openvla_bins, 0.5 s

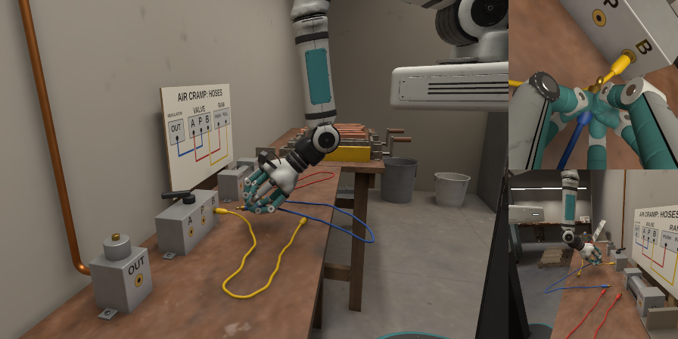R -12 90 841, -73 67 17, 19 -4 98, 6, tips 0 -10 139, 6 -2 137, 5 7 138, -4 13 141, -11 -11 141. Base. Camera 380, -4 -96 -27

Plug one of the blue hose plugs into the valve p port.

91 144 97 129 174 142 17 128 128 128 128 128 128 128 128 128 128 128 128 128 128 128 128 128 128
